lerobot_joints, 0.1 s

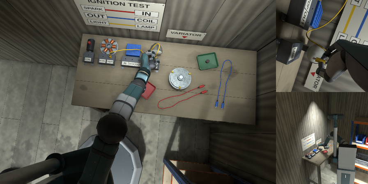R joints -53 57 92 -40 -71, 520 567 107, 87 21 -45, -21 98 4, 0, tips 17 37 106, 19 57 107, 7 45 63. Torso joints 684. Base. Camera 330 216 1222, 4 17 -98, 97 -25 -1
{"j1.pos": -53.1, "j2.pos": 57.4, "j3.pos": 92.2, "j4.pos": -39.8, "j5.pos": -71.4, "grip.pos": 0, "thumb_x.pos": 16.9, "thumb_y.pos": 36.6, "thumb_z.pos": 105.9, "index_x.pos": 18.7, "index_y.pos": 56.8, "index_z.pos": 107.1, "middle_x.pos": 6.7, "middle_y.pos": 44.7, "middle_z.pos": 63.0, "t1.pos": 683.6, "forward.pos": 0.0, "left.pos": 0.0, "turn_left.pos": 0.0}

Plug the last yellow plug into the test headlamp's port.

{"j1.pos": -53.2, "j2.pos": 61.5, "j3.pos": 90.1, "j4.pos": -41.9, "j5.pos": -71.2, "grip.pos": 0, "thumb_x.pos": 20.8, "thumb_y.pos": 60.8, "thumb_z.pos": 87.9, "index_x.pos": 23.6, "index_y.pos": 35.3, "index_z.pos": 91.0, "middle_x.pos": 6.7, "middle_y.pos": 44.7, "middle_z.pos": 63.7, "t1.pos": 683.7, "forward.pos": 0.0, "left.pos": 0.0, "turn_left.pos": 0.0}
